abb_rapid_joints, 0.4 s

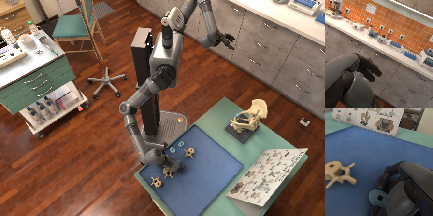R joints -48 24 42 93 -86 57 148, 215 -545 3, 19 42 -89, 88 -48 -4, 17, tips 18 22 107, 26 67 109, 6 44 69, -13 40 62. L joints -42 136 64 137 -116 100 7, 456 240 355, 86 2 -51, 3 -100 0, 72, tips 17 -2 123, 28 -91 124, 6 -90 125, -17 -91 121. Torso joints 662. Base. Camera 269 -1070 1389, -14 55 -82, 98 20 -3
T_ROB_R: MoveAbsJ [-48.1,24.5,42.5,92.6,-86.1,57.2,148.3], vmax, fine, tool0;
T_ROB_R: g_MoveTo 16.8;
T_ROB_R: Set_thumb [18.4,22.1,107.4];
T_ROB_R: Set_index [25.8,67.0,109.1];
T_ROB_R: Set_middle [5.6,43.8,69.4];
T_ROB_R: Set_ring [-13.2,40.4,61.6];
T_ROB_L: MoveAbsJ [-42.2,135.8,63.9,136.5,-116.5,99.8,7.0], vmax, fine, tool0;
T_ROB_L: g_MoveTo 71.8;
T_ROB_L: Set_thumb [17.0,-2.4,123.5];
T_ROB_L: Set_index [27.6,-91.0,124.3];
T_ROB_L: Set_middle [5.6,-90.4,125.0];
T_ROB_L: Set_ring [-16.6,-91.1,120.9];
Set_torso [662.3];
Set_base [0.0,0.0,0.0];

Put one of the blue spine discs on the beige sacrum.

T_ROB_R: MoveAbsJ [-49.5,25.2,43.5,94.9,-85.6,57.7,150.1], vmax, fine, tool0;
T_ROB_R: g_MoveTo 1.2;
T_ROB_R: Set_thumb [18.0,24.6,106.4];
T_ROB_R: Set_index [24.8,60.8,106.9];
T_ROB_R: Set_middle [5.6,43.8,65.5];
T_ROB_R: Set_ring [-13.2,40.4,58.0];
T_ROB_L: MoveAbsJ [-42.1,135.7,63.9,136.6,-116.5,99.8,7.0], vmax, fine, tool0;
T_ROB_L: g_MoveTo 71.9;
T_ROB_L: Set_thumb [16.9,-2.6,123.5];
T_ROB_L: Set_index [27.4,-91.1,124.3];
T_ROB_L: Set_middle [5.6,-90.6,125.0];
T_ROB_L: Set_ring [-17.0,-90.9,120.9];
